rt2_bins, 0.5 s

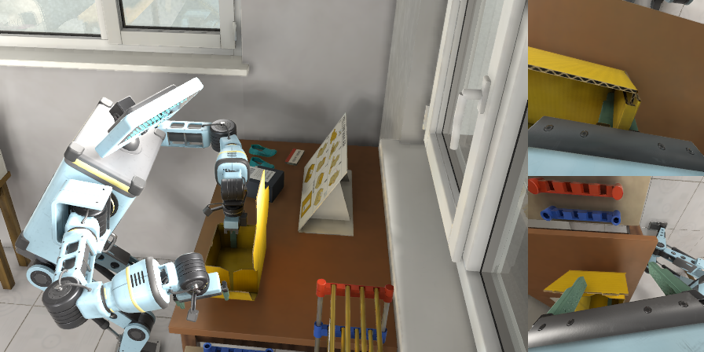R 439 -443 137, 3 43 -90, -97 -20 -12, 110. L 479 -66 23, 0 -8 -100, 4 100 -8, 9. Base. Camera 670 -1514 1253, -5 83 -55, 100 6 -1

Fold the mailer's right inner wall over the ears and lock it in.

0 130 184 128 115 101 193 0 129 127 127 143 127 128 255 128 128 128
